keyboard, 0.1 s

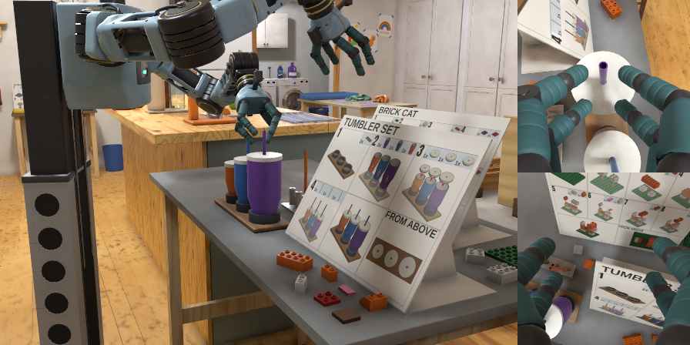R 192 9 1157, 47 80 38, 62 0 -78, 84, tips 19 -50 131, 19 51 131, -19 50 131, -19 -50 131. L 4 170 1218, 19 73 -66, -96 0 -28, 25, tips 18 20 131, 19 -21 131, -19 -19 131, -19 19 131. Base. Camera 386, 0 21 98, 100 1 0

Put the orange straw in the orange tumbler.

L> d1 r8 w7 q1 x1
